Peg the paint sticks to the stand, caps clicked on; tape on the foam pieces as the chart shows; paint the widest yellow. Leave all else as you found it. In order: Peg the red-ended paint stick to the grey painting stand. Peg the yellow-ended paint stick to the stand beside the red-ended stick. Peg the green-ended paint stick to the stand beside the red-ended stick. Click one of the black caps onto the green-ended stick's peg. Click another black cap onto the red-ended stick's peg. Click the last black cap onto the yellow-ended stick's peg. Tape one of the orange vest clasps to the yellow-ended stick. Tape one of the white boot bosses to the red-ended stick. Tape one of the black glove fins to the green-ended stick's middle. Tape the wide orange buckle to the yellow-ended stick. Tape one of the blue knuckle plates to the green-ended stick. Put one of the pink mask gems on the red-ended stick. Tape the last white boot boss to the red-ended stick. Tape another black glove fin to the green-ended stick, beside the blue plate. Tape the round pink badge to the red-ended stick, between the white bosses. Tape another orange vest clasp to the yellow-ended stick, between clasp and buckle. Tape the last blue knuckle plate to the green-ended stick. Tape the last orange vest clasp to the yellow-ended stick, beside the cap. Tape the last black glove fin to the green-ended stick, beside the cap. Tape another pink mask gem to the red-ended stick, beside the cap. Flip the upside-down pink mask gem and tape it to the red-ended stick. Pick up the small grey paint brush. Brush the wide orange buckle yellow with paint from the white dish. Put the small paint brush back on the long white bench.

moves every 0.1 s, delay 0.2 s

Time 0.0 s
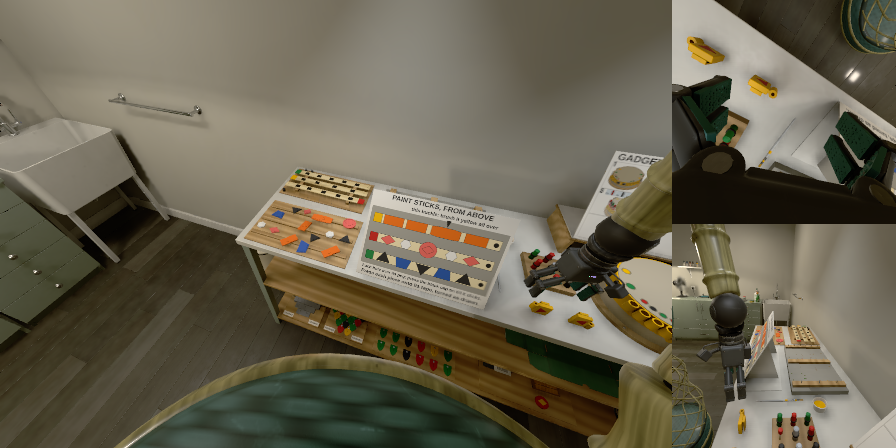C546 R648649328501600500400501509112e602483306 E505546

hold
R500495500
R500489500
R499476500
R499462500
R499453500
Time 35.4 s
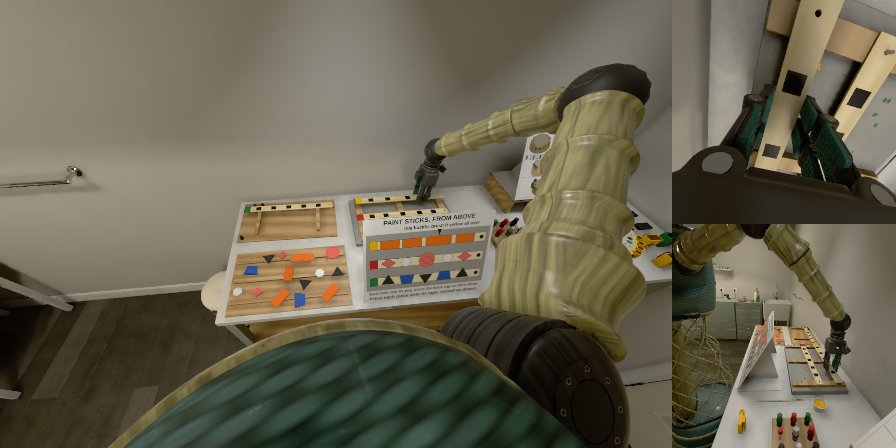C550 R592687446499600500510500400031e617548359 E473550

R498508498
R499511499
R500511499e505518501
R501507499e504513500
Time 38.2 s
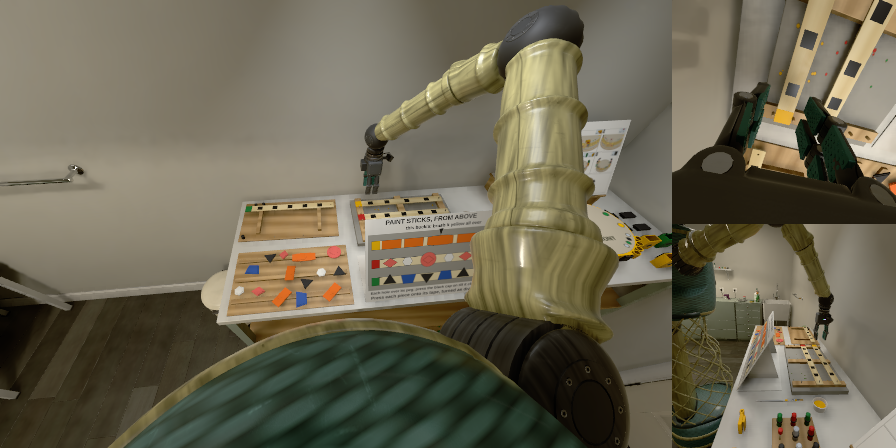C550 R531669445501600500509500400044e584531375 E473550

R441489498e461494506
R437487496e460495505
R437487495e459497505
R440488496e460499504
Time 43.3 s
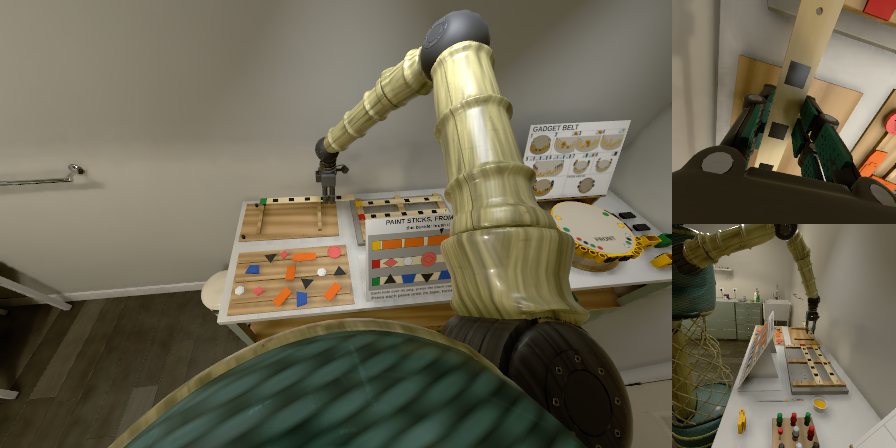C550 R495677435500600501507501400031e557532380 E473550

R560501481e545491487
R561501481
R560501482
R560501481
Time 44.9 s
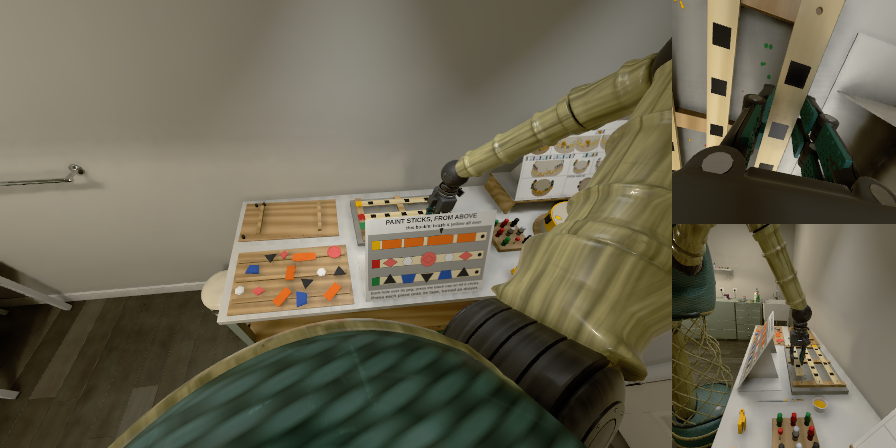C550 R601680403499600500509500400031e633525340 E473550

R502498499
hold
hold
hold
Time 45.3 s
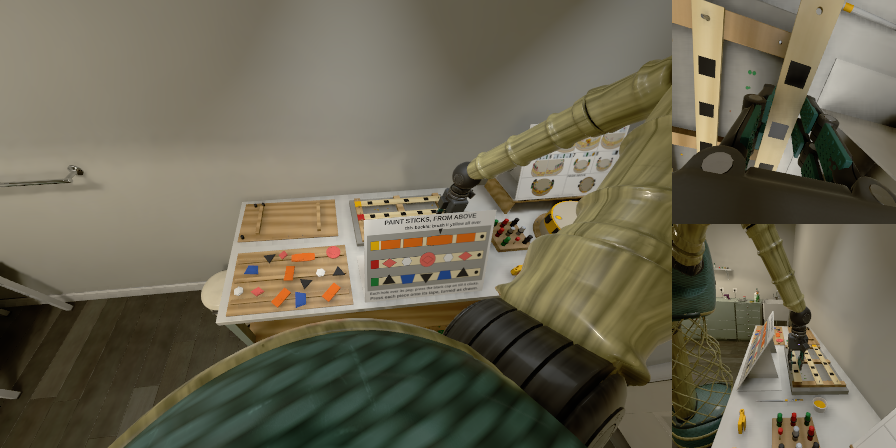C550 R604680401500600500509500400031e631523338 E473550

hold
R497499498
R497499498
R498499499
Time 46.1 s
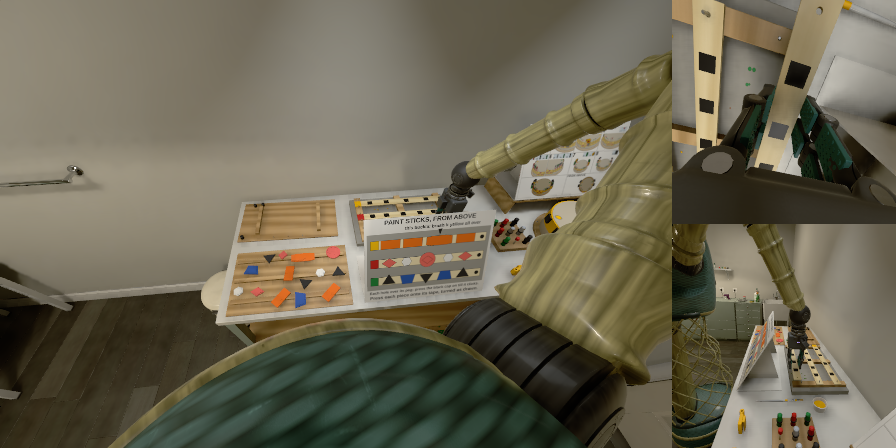C550 R604679401500600500509500400031e632522339 E473550

R495505505
R490509509
R486512513500499500500
R486512512
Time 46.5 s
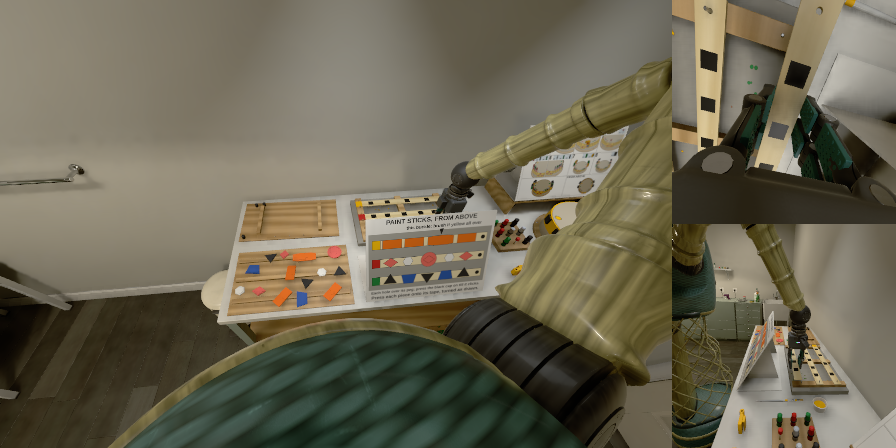C550 R604680403500600500509500400031e634527342 E473550

R490509507
R495505501
R497501499
hold
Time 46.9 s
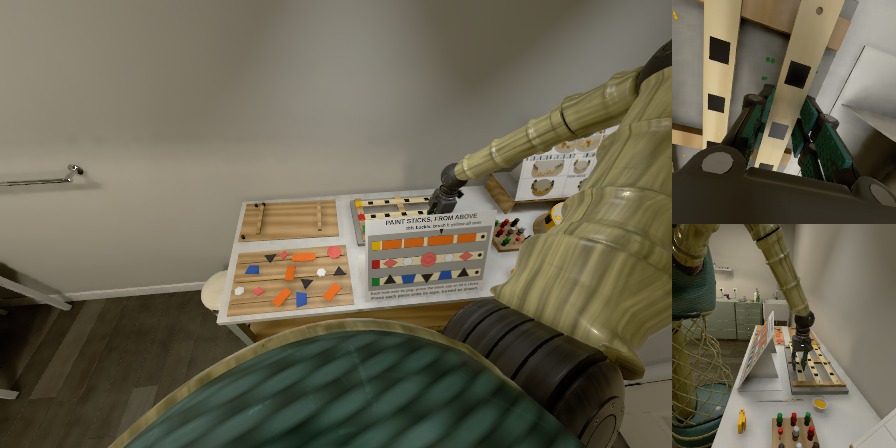C550 R598685407500600499510499400031e631530345 E473550

R498499499
hold
R499500499
R499502499
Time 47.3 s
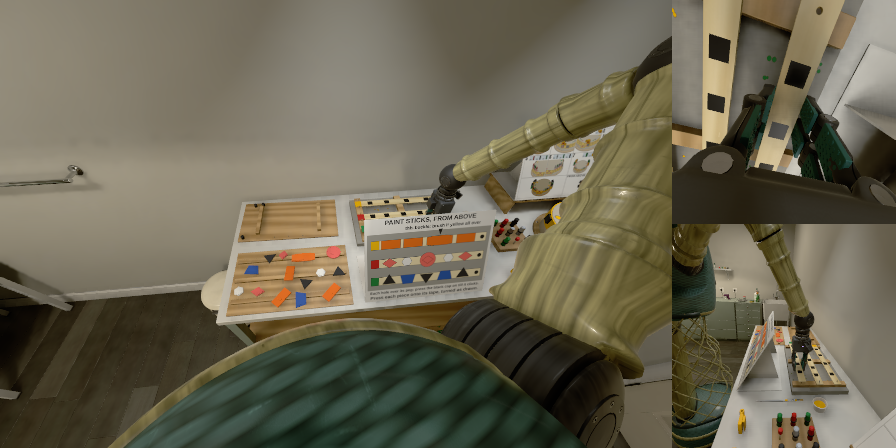C550 R597686407500600500510500400031e629530345 E473550

R499504499
R500505500
R500505500
R500506500
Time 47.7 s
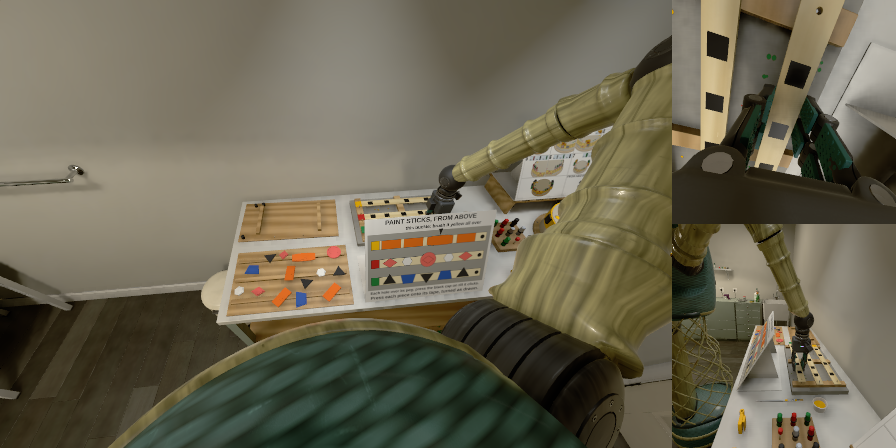C550 R598687407500600499510499400031e630531346 E473550

R500508499e506510499
R500509499
R500506499
R499502499
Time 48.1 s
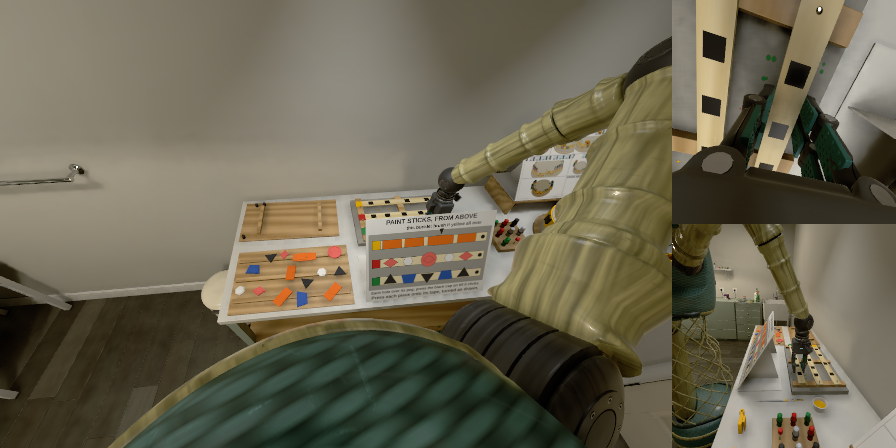C550 R599690408500600500510500400031e632534347 E473550

hold
hold
R499502499500500500513
hold
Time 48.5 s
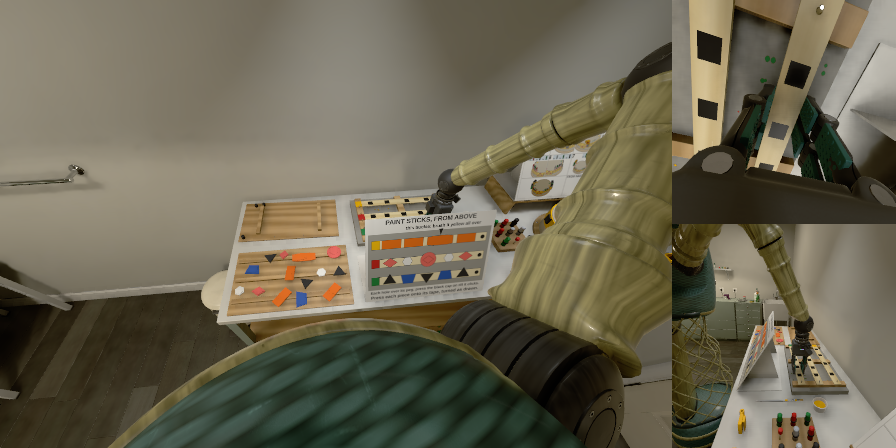C550 R599690408500600500510500400031e631535347 E473550

hold
hold
R499495499
R498487499
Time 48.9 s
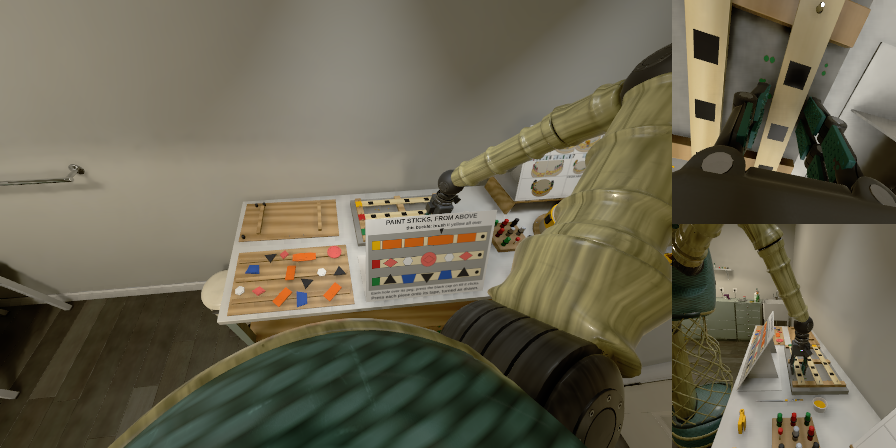C550 R599691407500600499510499400044e631535347 E473550

R493480499
R480475498
R464477498500500500482e485483505
R448486497e475488515
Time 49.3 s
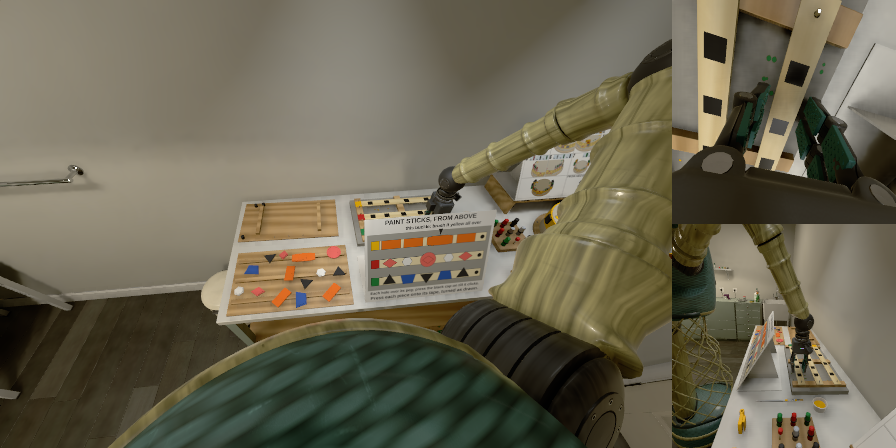C550 R596686407500600500510500400044e628528346 E473550

R438495495e465493524
R434499496e460496527
R434499496e460498526
R434499495e460500524
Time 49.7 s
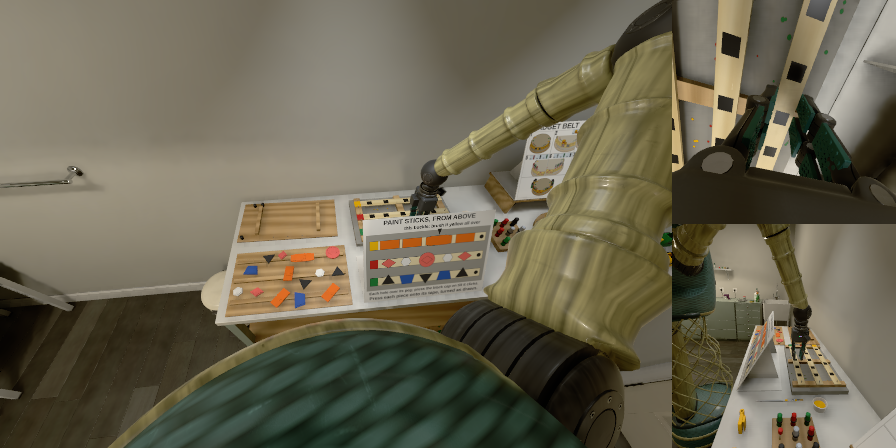C550 R576681405500600500510500400026e614523352 E473550

R435499496e458501522
R438501498e458502519
R439501499e456502518
R440502499e454501516
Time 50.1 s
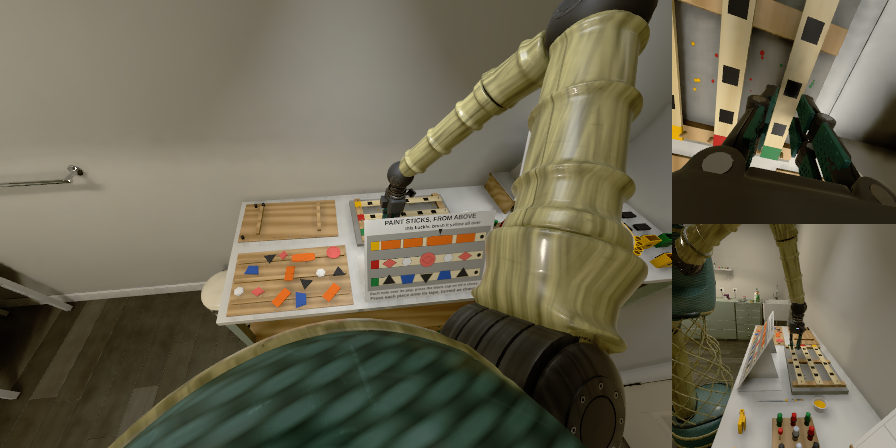C550 R547680404501600500510500401026e590520367 E473550

R440502499e452501514
R437500497e452502512
R434497496e451502510
R435498495e452504508
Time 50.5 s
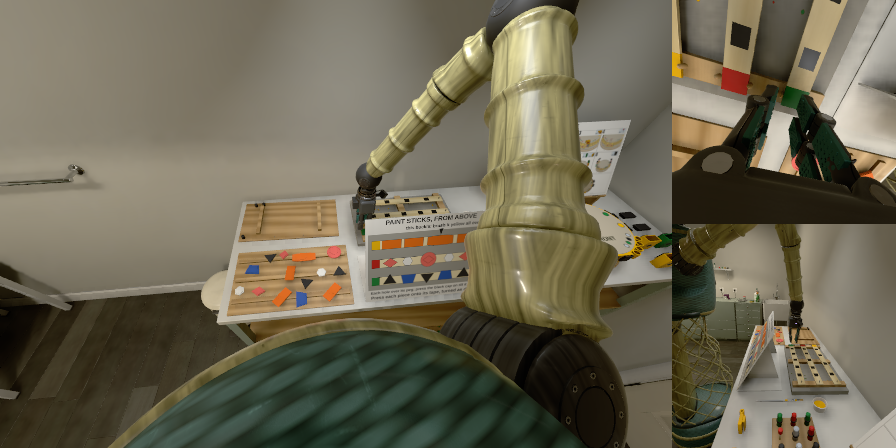C550 R520682403500600499510499400026e568520373 E473550

R436499497e452505506
R437500498e454506504
R436500497e455508503
R436500496e457509502
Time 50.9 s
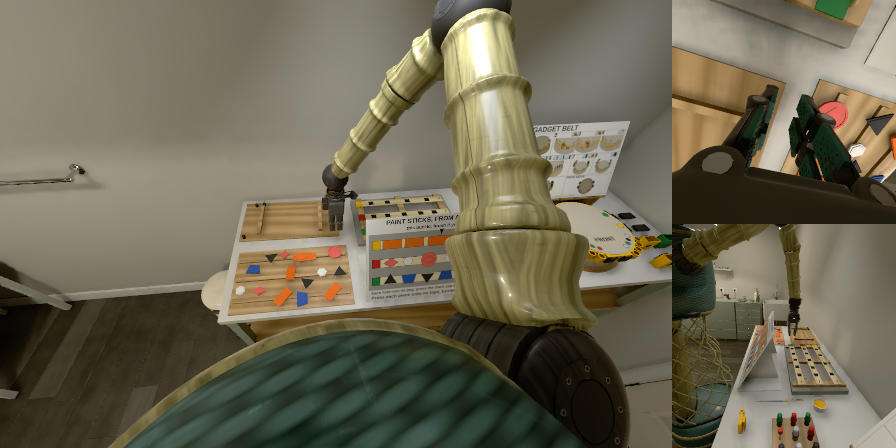C550 R497681402500600499510499400026e553521376 E473550

R435499496e457511501
R437499497e457511499
R438500497e458512498
R437500497e458514497
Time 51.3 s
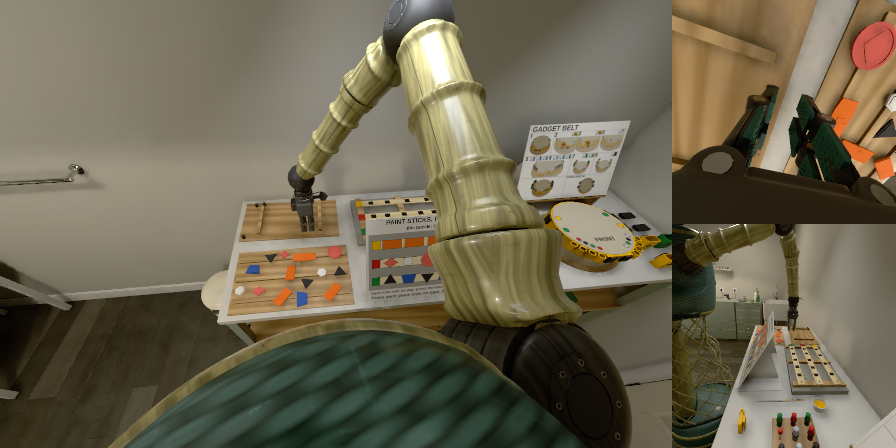C550 R465681401500600499510499401026e528527377 E473550

R436500497e459517496
R436499497e459517494
R437499496e459518493
R438500497e460520492
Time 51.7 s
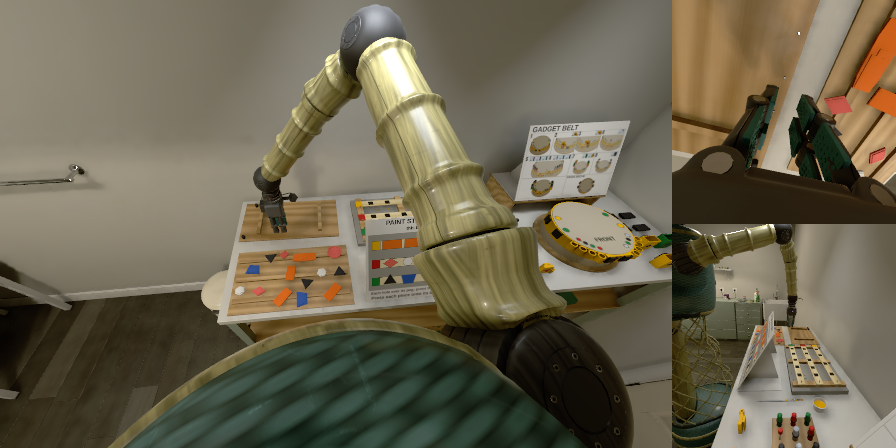C550 R441681400500600499510499401026e514532376 E473550

R438500497e460521490
R441500497e461522489
R449500497e468520490
R464500498
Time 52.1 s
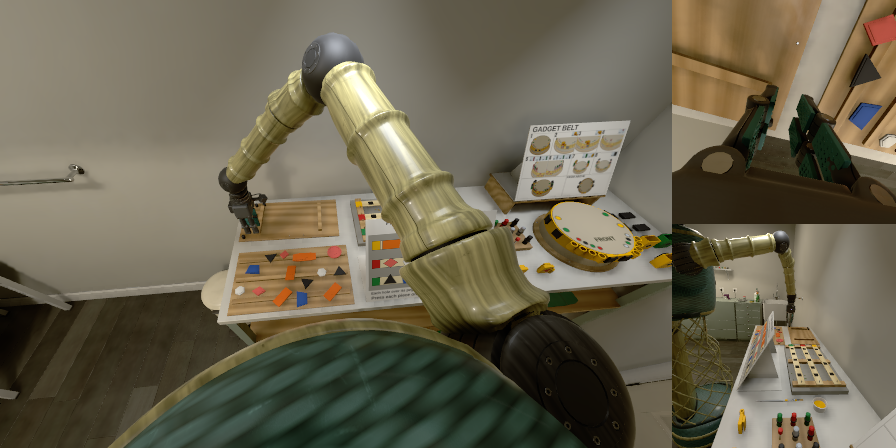C550 R411681398500600499510499401026e493543371 E473550

R479500499
R491499501
hold
R501500500
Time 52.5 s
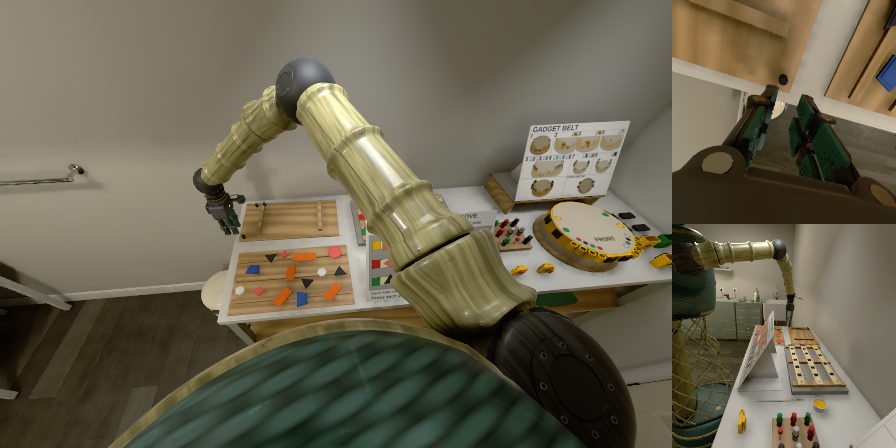C550 R398681397500600499510499401026e486548369 E473550

hold
hold
hold
R501500501
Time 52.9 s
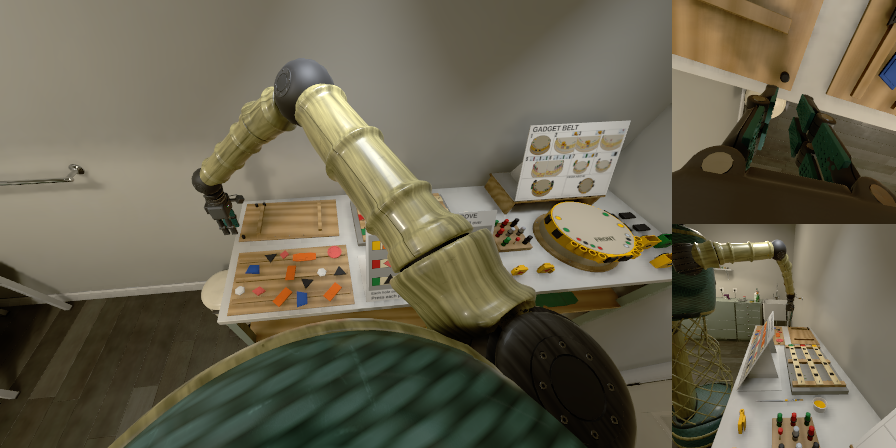C550 R397681398500600500510500401026e486548369 E473550

R502501502
R502501501
hold
hold
R502506501
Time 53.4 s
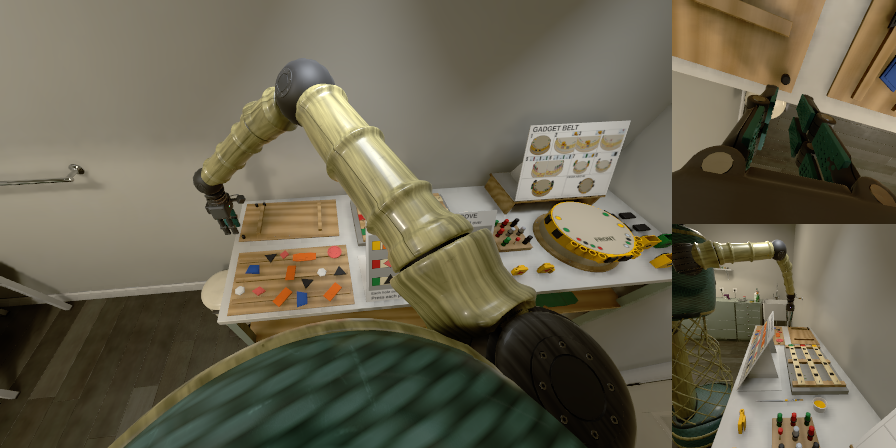C550 R398682398500600500510500401026e486548369 E473550

R504513502
R506520503
R505521503
R504520501
R502517500
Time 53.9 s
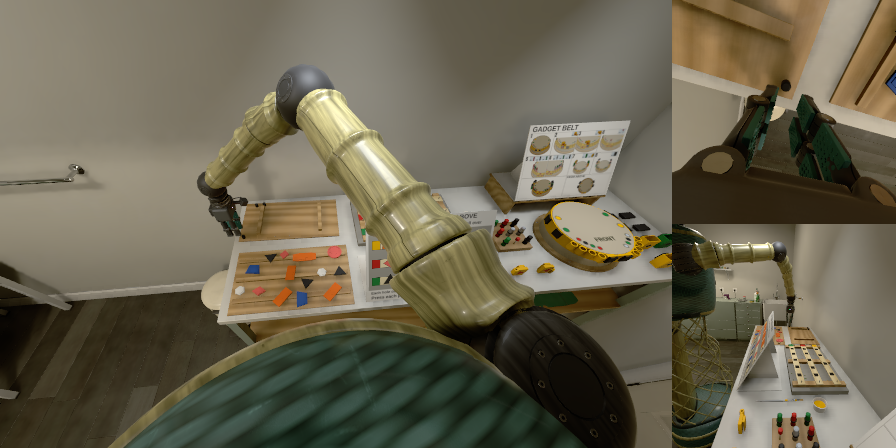C550 R400688399500600499510499401026e486553370 E473550

R500514500501500500500
R500512500501500500474
R500507499
Re502504502
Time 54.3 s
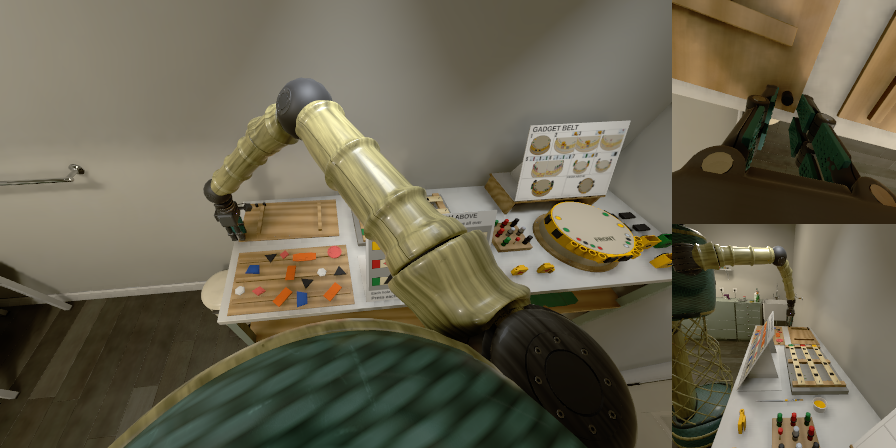C550 R400695399500600500510500401026e484557370 E473550

hold
R501499500
R500492500
R500483500
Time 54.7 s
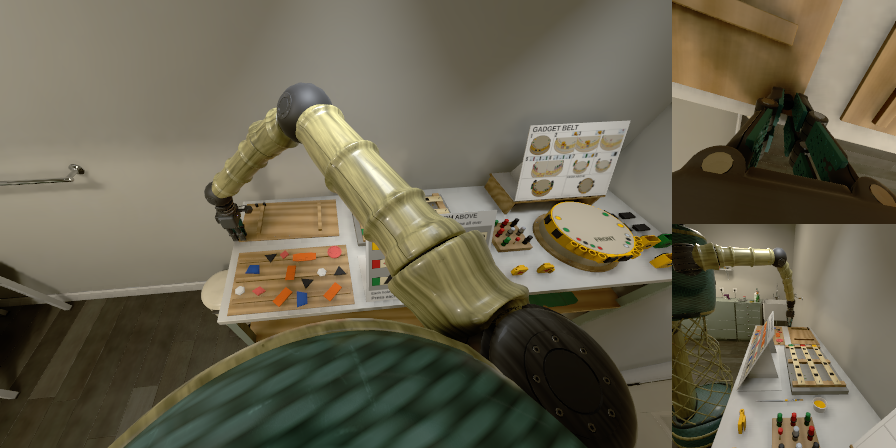C550 R400696399500600500510500401013e485558370 E473550

R503469500
R511459500
R530462502
R549475502e540466510
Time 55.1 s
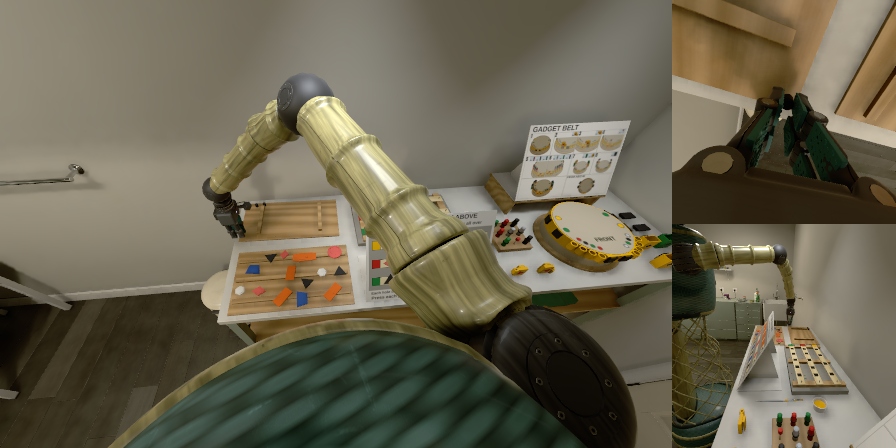C550 R401687399500600501510501401013e489547370 E473550

R561488502e546472512
R564497503e544477510
R564501502e543480508
R564501502e544482507
